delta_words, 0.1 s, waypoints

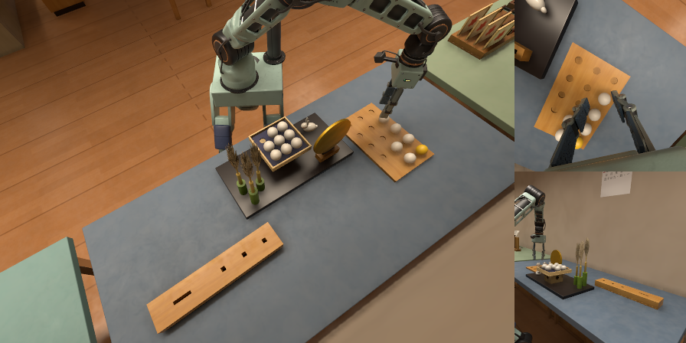R 388 677 599, -2 100 0, 22 0 98, 52. Base. Camera 772, -7 88 47, 100 8 0

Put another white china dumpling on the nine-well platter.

R right 16 down 13 away 1 cw 1 tipright 1 B500500500
